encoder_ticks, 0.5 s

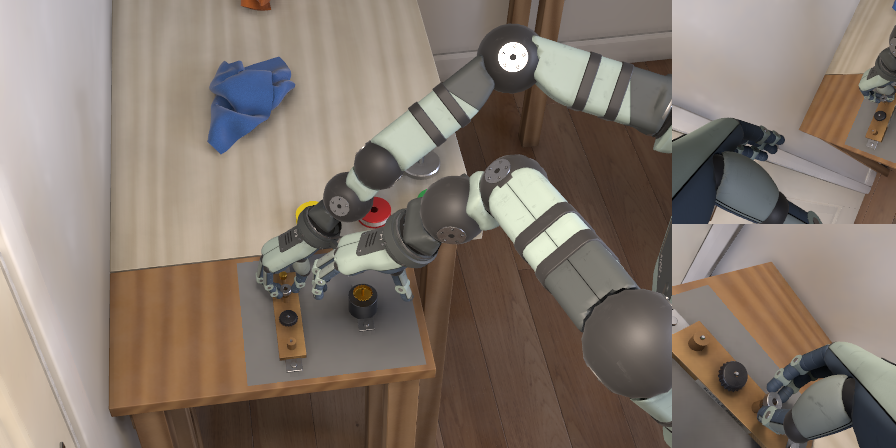R joints 106 8 44 72 26 1 -38, 639 -45 42, 1 0 -100, 93 37 1, 13, tips 13 27 104, 20 51 105, 5 53 105, -9 35 50. L joints 157 26 53 114 59 -16 -7, 478 129 318, 0 0 -100, -100 0 0, 81, tips 13 10 103, 18 -89 104, 3 -89 105, -11 -90 102. Torso joints 714. Base. Camera 309 871 1327, 17 -63 -76, -97 -24 -2
3252,2138,2544,2868,2345,2061,1613,13,13,27,104,20,51,105,5,53,105,-9,35,50,3833,2342,2654,3342,2720,1870,1974,81,13,10,103,18,-89,104,3,-89,105,-11,-90,102,714,0,0,2048

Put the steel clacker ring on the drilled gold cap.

3353,2241,2568,3166,2400,2202,1681,0,13,32,103,19,50,104,5,51,104,-9,35,50,3833,2343,2654,3342,2720,1870,1973,81,13,10,103,18,-89,104,3,-89,105,-11,-90,102,715,0,0,2048
